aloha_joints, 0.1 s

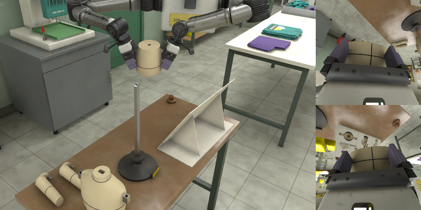R joints 78 68 -85 122 99 -71 -44, 417 -260 344, -3 38 -92, -100 -8 0, 94. L joints 101 9 -109 111 87 -49 18, 397 -112 343, 4 -38 -92, 100 9 0, 94. Torso joints 414. Base. Camera 1651 -79 877, -85 -4 -53, -6 100 3
[1.756, 0.153, -1.901, 1.931, 1.512, -0.848, 0.321, 1.00, 1.367, 1.188, -1.477, 2.129, 1.723, -1.237, -0.763, 1.00, 0.414, 0.000, 0.000, 0.000]

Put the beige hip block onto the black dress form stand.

[1.754, 0.142, -1.896, 1.917, 1.516, -0.845, 0.319, 1.00, 1.367, 1.179, -1.477, 2.135, 1.721, -1.228, -0.751, 1.00, 0.414, 0.002, -0.002, -0.003]
